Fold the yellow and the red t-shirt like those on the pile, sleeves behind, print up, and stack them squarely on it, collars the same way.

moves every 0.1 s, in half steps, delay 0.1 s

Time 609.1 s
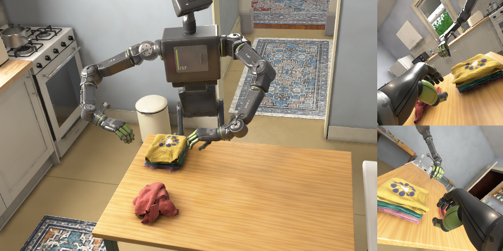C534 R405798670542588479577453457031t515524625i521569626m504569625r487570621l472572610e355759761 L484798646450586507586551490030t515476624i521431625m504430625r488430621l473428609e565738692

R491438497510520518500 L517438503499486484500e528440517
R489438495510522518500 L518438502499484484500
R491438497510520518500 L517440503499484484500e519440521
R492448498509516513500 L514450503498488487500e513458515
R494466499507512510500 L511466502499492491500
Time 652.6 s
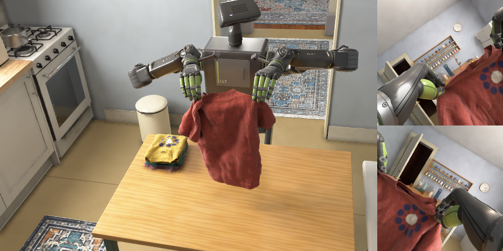C534 R492711604509575434491435425000t515536624i520548625m505547625r488547622l472549609e428728685 L543707588462569439536572559000t513461625i520450626m502452626r488453622l473451610e641712655

R502532499512490475500 L495488506497502502500
R503530498512490475500 L495488506
R504530499511490473500e490528510 L492488506497500502500
R504530499511490473500 L492488506
R505528497512490475500 L492488506497502502500
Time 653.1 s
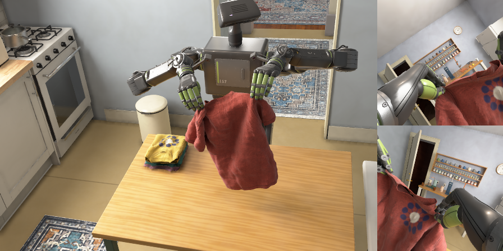C534 R494721603534576444484447417000t515536624i520548625m505547625r488547622l472549609e425737687 L541704589460567437535574557000t512461625i520450626m502452626r488453622l473451610e641711654

R505526497512490475500 L492484506497502502500
R508526497512490475500 L492486506497502502500
R508526497511490473500 L492486506496502501500
R511524498510492472500 L492488506496502501500e497492499
R512524497507496471500 L491486508497502502500
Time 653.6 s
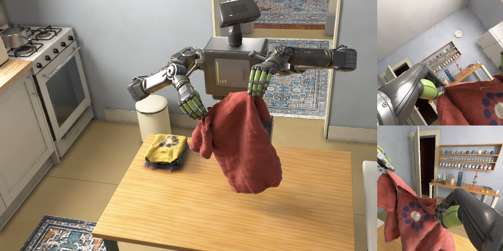C534 R497729602557570457481461410000t515536624i520548625m505547625r488547622l472549609e425746688 L539701589458565436535576554000t512461625i520450626m502452626r488453622l473451610e639711653

R517522496507498471500 L491486508497502502500
R521524495507498471500 L492488506497502502500
R527522494504498471500 L492486506495502503500
R529520492504498471500 L490486507
R532520493507496471500 L490486507497500502500
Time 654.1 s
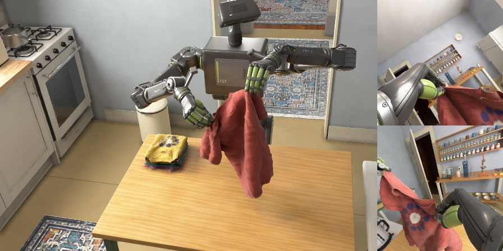C534 R503735600576554463474473407000t515536624i520548625m505547625r488547622l472549609e427756689 L537698590456561435534579551000t512462625i520450626m502452626r488453622l473451610e639710653

R533520492507496471500 L489484505495502503500
R535518491507498471500 L487484506
R536516490507498471500 L490486507497502502500
R532512493506498477500 L493486507
R521508495503500483500 L493490505498500501500
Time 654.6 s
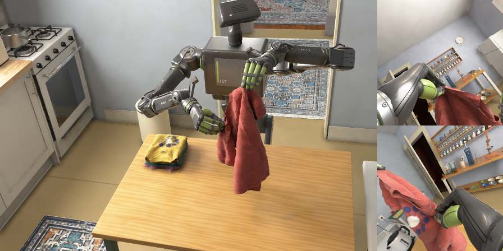C534 R513740597589533469472488405000t515536624i520548625m505547625r488547622l472549609e435767686 L534695591453558433533581548000t512462625i520450626m502452626r488453622l473451610e637709652

R510502500 L495492506498500501500
R502500503 L496496505
hold
hold
L499498503
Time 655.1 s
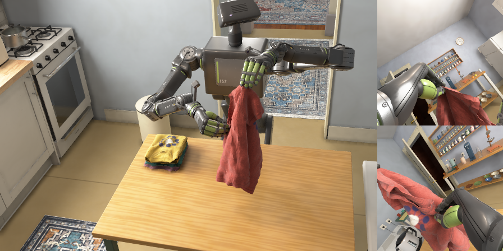C534 R516741596592526469471491405000t515536624i520548625m505547625r488547622l472549609e438771686 L533693592453557433533582547000t512462625i520450626m502452626r488453622l473451610e636708652

hold
hold
hold
hold
hold
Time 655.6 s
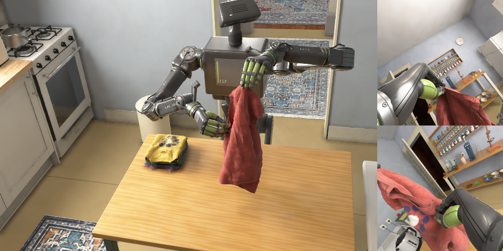C534 R517741596591526470471491405000t515536624i520548625m505547625r488547622l472549609e438771686 L533693591453558433533582547000t512462625i520450626m502452626r488453622l473451610e636708652

hold
hold
hold
hold
hold
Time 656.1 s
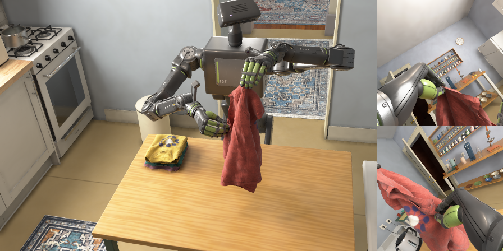C534 R516741596591526469471491405000t515536624i520548625m505547625r488547622l472549609e438771686 L533693591453558433533582547000t512462625i520450626m502452626r488453622l473451610e636708652

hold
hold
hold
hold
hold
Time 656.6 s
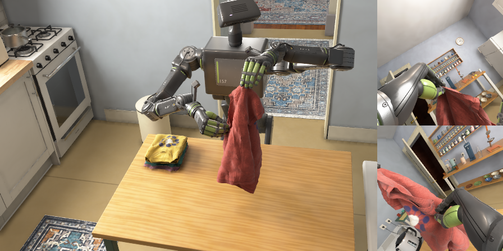C534 R516741596591526469471491405000t515536624i520548625m505547625r488547622l472549609e438771686 L533693591453558433533582547000t512462625i520450626m502452626r488453622l473451610e636708652

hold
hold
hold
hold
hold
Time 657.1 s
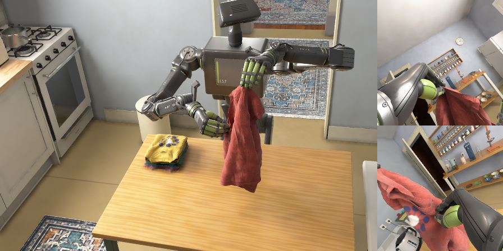C534 R516741596591526469471491405000t515536624i520548625m505547625r488547622l472549609e438771686 L533693591453558433533582547000t512462625i520450626m502452626r488453622l473451610e636708652

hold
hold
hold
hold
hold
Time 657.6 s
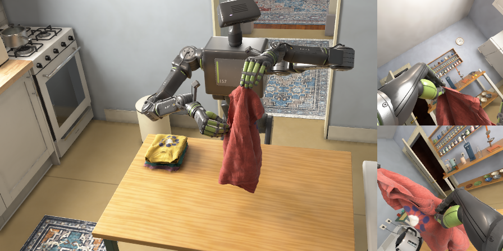C534 R516741596591526469471491405000t515536624i520548625m505547625r488547622l472549609e438771686 L533693591453558433533582547000t512462625i520450626m502452626r488453622l473451610e636708652

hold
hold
R499498503499500498500t503523490i499486493m500495497r499501500l499501500
Rt501508497i501501500m499508501r499508501l497511502
Rt500486501i501524503m499523502r499525502l498525502
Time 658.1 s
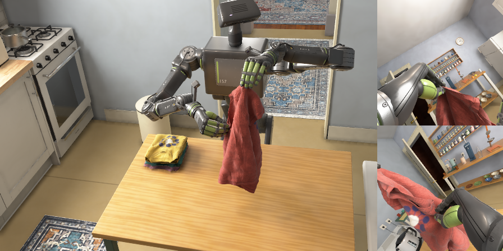C534 R517741596592526469471491405000t515536624i521548625m504547625r488547622l472549609e438771686 L533693591453558433533582547000t512462625i520450626m502452626r488453622l473451610e636708652

Rt499475501i500533501m500536502r498532500l501532500
Rt500473502i499525500m500527501r500525499
Rt500485500i499514498m501514499r501512498l502511498
Rr502505499l501504498
Rm500501499
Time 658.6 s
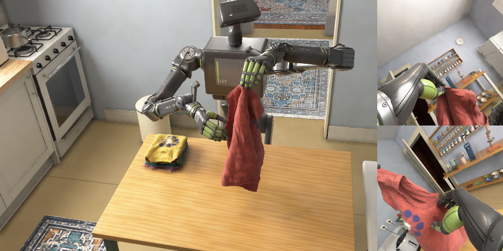C534 R517741596592526469471491405053t515512625i521579626m504581626r487580622l472582610e438771686 L533693591453558433533582547000t512462625i520450626m502452626r488453622l473451610e636708652

hold
Rl500501500
hold
Rt500501500
hold
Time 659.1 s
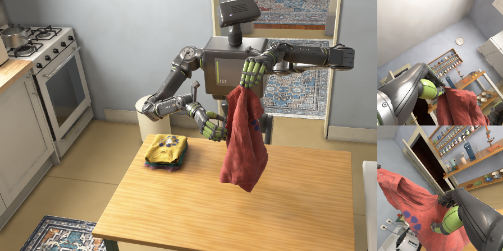C534 R517741596592526469471491405056t515511624i521581625m504582625r488582622l472584609e438771686 L533693591453558433533582547000t512462625i520450626m502452626r488453622l473451610e636708652

hold
hold
hold
hold
hold
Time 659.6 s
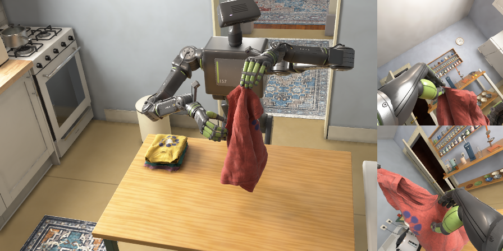C534 R517741596592526469471491405055t515512624i521581625m504582625r488582622l472584609e438771686 L533693591453558433533582547000t512462625i520450626m502452626r488453622l473451610e636708652

hold
hold
hold
hold
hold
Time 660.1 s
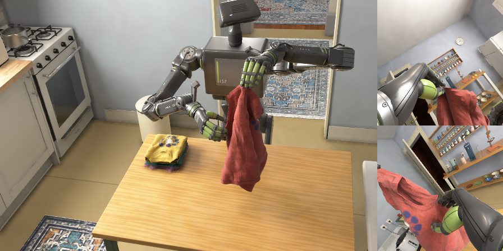C534 R517741596592526469471491405055t515512624i521581625m504582625r488582622l472584609e438771686 L533693591453558433533582547000t512462625i520450626m502452626r488453622l473451610e636708652

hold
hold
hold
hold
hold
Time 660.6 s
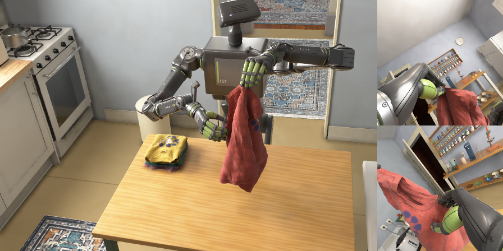C534 R517741596592526469471491405055t515512624i521581625m504582625r488582622l472584609e438771686 L533693591453558433533582547000t512462625i520450626m502452626r488453622l473451610e636708652

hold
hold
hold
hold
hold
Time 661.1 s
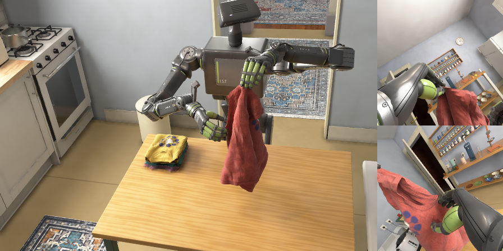C534 R517741596592526469471491405055t515512624i521581625m504582625r488582622l472584609e438771686 L533693591453558433533582547000t512462625i520450626m502452626r488453622l473451610e636708652

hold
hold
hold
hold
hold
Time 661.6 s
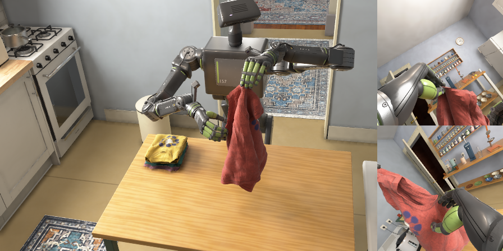C534 R517741596592526469471491405055t515512624i521581625m504582625r488582622l472584609e438771686 L533693591453558433533582547000t512462625i520450626m502452626r488453622l473451610e636708652

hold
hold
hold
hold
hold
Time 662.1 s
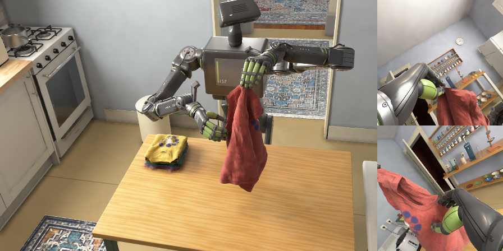C534 R517741596592526469471491405055t515512624i521581625m504582625r488582622l472584609e438771686 L533693591453558433533582547000t512462625i520450626m502452626r488453622l473451610e636708652

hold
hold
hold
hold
R486498505
R474500508
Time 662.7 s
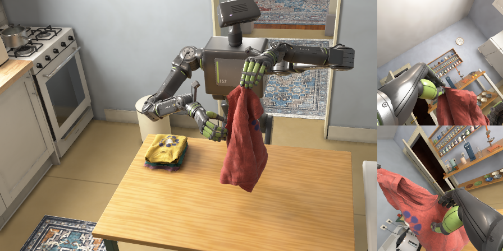C534 R516741596592526469471491405055t515512624i521581625m504582625r488582622l472584609e438771686 L533693591453558433533582547000t512462625i520450626m502452626r488453622l473451610e636708652

R467506508e474492518
R464512508e473494521
R469520504
R478530500
R484540499
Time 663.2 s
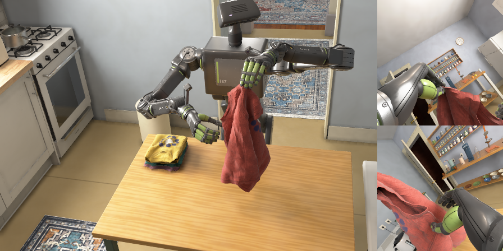C534 R508745597592526469471491405055t515512624i521581625m504582625r488582622l472584609e432771691 L533693592453558433533582547000t512462625i520450626m502452626r488453622l473451610e636708652

R489546498
R492542496
R495532496
R498516501
hold
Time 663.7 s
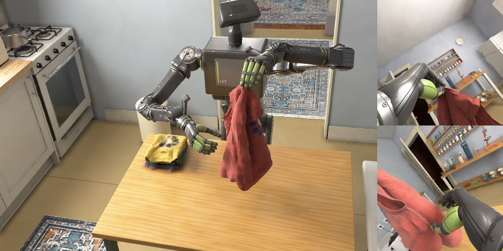C534 R506756595592526469471491405055t515512624i521581625m504582625r488582622l472584609e431775694 L533693591453558433533582547000t512462625i520450626m502452626r488453622l473451610e636708652

R499496503
hold
hold
hold
hold
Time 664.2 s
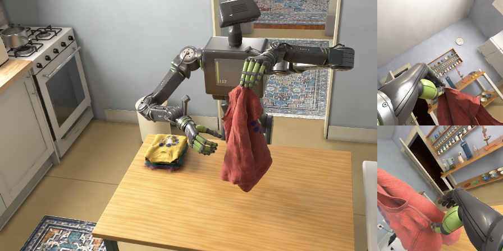C534 R506756595592526469471491405055t515512624i521581625m504582625r488582622l472584609e431775694 L533693591453558433533582547000t512462625i520450626m502452626r488453622l473451610e636708652

hold
R501496502
hold
R499498503
hold
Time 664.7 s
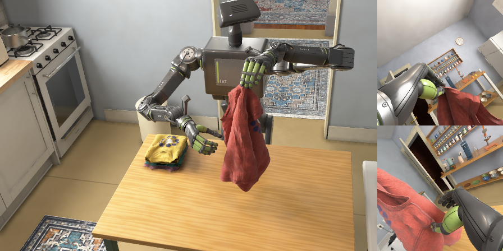C534 R506756595592526469471491405055t515512624i521581625m504582625r488582622l472584609e432775694 L533693591453558433533582547000t512462625i520450626m502452626r488453622l473451610e636708652

hold
hold
hold
hold
hold
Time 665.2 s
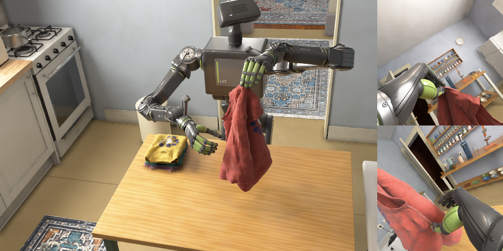C534 R506756595592526469471491405055t515512624i521581625m504582625r488582622l472584609e432775694 L533693591453558433533582547000t512462625i520450626m502452626r488453622l473451610e636708652

hold
hold
hold
hold
hold
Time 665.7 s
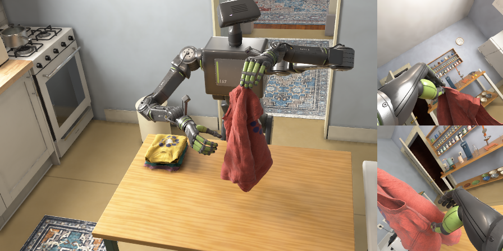C534 R506756595592526469471491405055t515512624i521581625m504582625r488582622l472584609e432775694 L533693591453558433533582547000t512462625i520450626m502452626r488453622l473451610e636708652

hold
hold
hold
hold
hold
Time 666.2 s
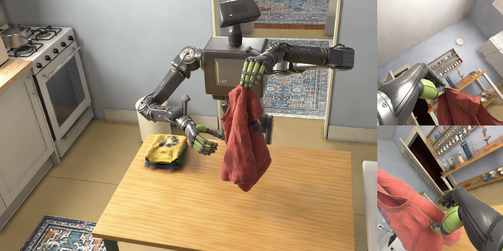C534 R506756595592526469471491405055t515512624i521581625m504582625r488582622l472584609e432775694 L533693591453558433533582547000t512462625i520450626m502452626r488453622l473451610e636708652

hold
hold
R501498509t500509500i500492500m500492500r500492500l500491500
R504500517t500504500i500498500m500499500r500494500l500494500
R509502523t501513499i500494499m500497499r500494500l500494500
R514504527t500503500i500494500m500495500r500495500l500495500
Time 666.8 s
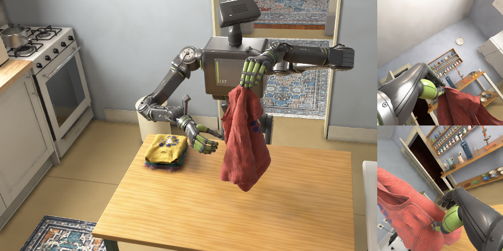C534 R506756597592526469471491405045t515517624i521577626m504578625r488577622l472578609e431776695 L533693591453558433533582547000t512462625i520450626m502452626r488453622l473451610e636708652

R516504523t500503500i500495500m500495500r500495500
R515502514t499501500i500496500m500496500
R514502507
R516500501t501512498i500493499m500497499
R521500498t500501500i500499500m500497500
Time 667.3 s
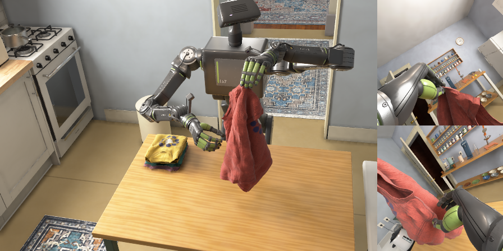C534 R511758601592526469471491405035t515523624i521571625m504573625r488571622l472573609e434780696 L533693591453558433533582547000t512462625i520450626m502452626r488453622l473451610e636708652

R524500496t500507499i500496500
R527500496t499495502i500503501
R527500496t500496501
R522500497
R518498498t500498500
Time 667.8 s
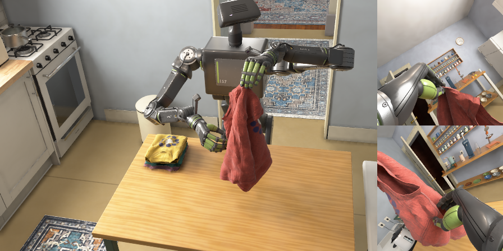C534 R517758599592526469471491405030t515525624i521569626m504571625r488571622l472573609e438782693 L533693591453558433533582547000t512462625i520450626m502452626r488453622l473451610e636708652

hold
R501498502
hold
hold
hold
hold
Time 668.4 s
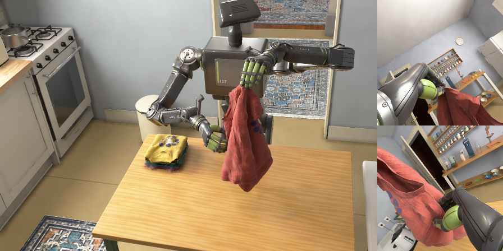C534 R520758598592526469471491405032t515523624i521570626m504571625r488571622l472573609e441783692 L533693591453558433533582547000t512462625i520450626m502452626r488453622l473451610e636708652

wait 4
Rt500505500i500494500m500496500r500495500l500495500
hold
R497498502t500505500i500493500m500496500r500495500l500495500
Rt500505500i500493500m500496500r500495500l500495500
Rt500504500i500494500m500496500r500495500l500495500
Rt500504500i500493499m500496500r500495500l500495500
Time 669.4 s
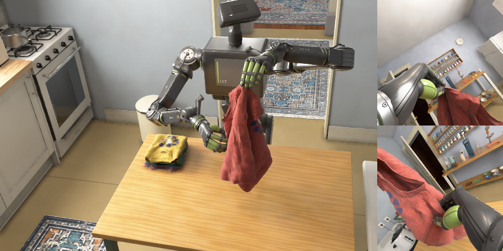C534 R519758598592526469471491405019t515530624i521561626m504565625r488564622l472566609e440782692 L533693591453558433533582547000t512462625i520450626m502452626r488453622l473451610e636708652

Rt500504500i500493499m500495500r500495500l500495500
Rt500504500i500494500r500495500l500495500
Rt500505500i500495500m500495500r500495500l500495500
Rt500505500i500495500m500495500r500495500l500495500
Rt500505500i500494499m500495500r500495500l500495500
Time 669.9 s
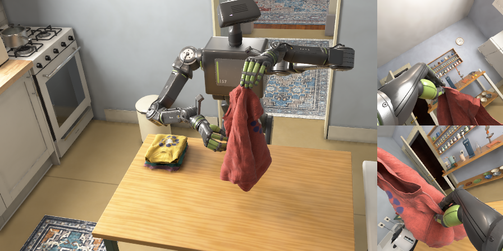C534 R519758598592526469471491405005t515536625i521552626m504558625r488557622l472558609e440782692 L533693591453558433533582547000t512462625i520450626m502452626r488453622l473451610e636708652

Rt500505500m500495500r500495500l501495500
Rt500507499m500495500r500495500l501495500
Rt500509499m500495500r500495500l500495500
Rt500504499i500497499m500495500r500496500l500496500
Rt500505499m500499500
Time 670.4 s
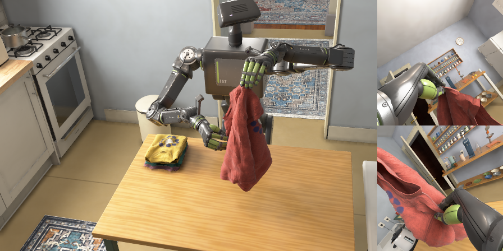C534 R519758598592526469471491405000t515538626i521552626m504551626r488549622l472551609e440782692 L533693591453558433533582547000t512462625i520450626m502452626r488453622l473451610e636708652

Rt501516495i499490497m500497498
Rt503527489i498486494m501494496
Rt504534484i497481491m501492495
hold
R497496502
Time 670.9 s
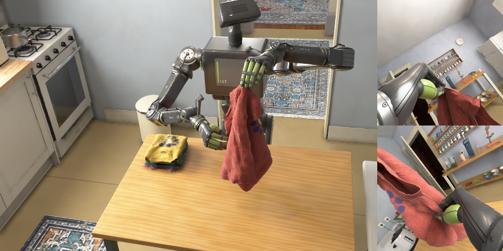C534 R519758598592526469471491405000t514540625i522551626m504551625r488547622l472549609e440782692 L533693591453558433533582547000t512462625i520450626m502452626r488453622l473451610e636708652

Ri497482492
R497498502
hold
hold
hold
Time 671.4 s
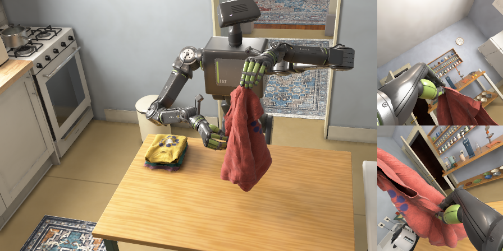C534 R519758598592526469471491405000t513541625i521551626m504551625r488547622l472549609e440782692 L533693591453558433533582547000t512462625i520450626m502452626r488453622l473451610e636708652

hold
hold
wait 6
R490490510501502504500 L503498498500502500500
R478480517502504511500e477478501 L507498493500504500500
R469470526504506517500e468468503 L513498487501506497500
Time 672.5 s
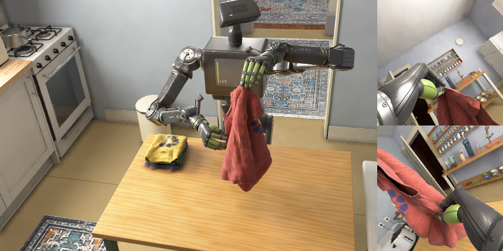C534 R518758599591527469470491405000t513541625i521551626m504551625r488547622l472549609e439782692 L533694591453558433533582547000t512462625i520450626m502452626r488453622l473451610e636709652

R465464534505508521500e466464504 L514500485502508496500
R463460538505510521500e466460504 L515500483503510498500
R465462538505510521500 L511502485503510498500
R467462537506510523500 L510502486503510498500
R469462536507508522500 L507502486503508498500
